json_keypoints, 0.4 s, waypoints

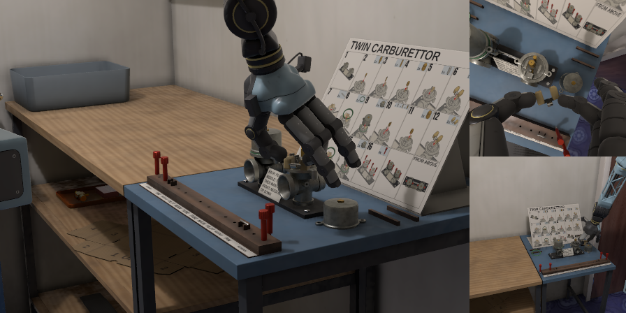R 693 -1 904, 35 1 -94, 14 -99 4, 37, tips 0 -33 158, 30 95 176, 0 28 161, -30 95 176. Base. Camera -172 -953 1232, 59 77 -24, 79 -62 -3
{"arm": {"points": [651.3, -2.2, 1016.7, 688.8, 26.9, 902.8, 696.9, -29.6, 905.4], "thumb": [0.0, -32.7, 158.2], "index": [30.3, 94.8, 176.1], "middle": [0.0, 27.7, 160.6], "ring": [-30.3, 95.1, 176.0]}, "base": [0.0, 0.0, 0.000]}

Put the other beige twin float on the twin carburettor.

{"arm": {"points": [689.2, 46.1, 1054.1, 732.5, 47.9, 940.2, 719.0, 7.8, 942.4], "thumb": [0.0, -27.1, 156.3], "index": [30.3, 94.4, 176.3], "middle": [0.0, 18.7, 157.2], "ring": [-30.3, 94.7, 176.2]}, "base": [-0.1, 0.0, 0.000]}
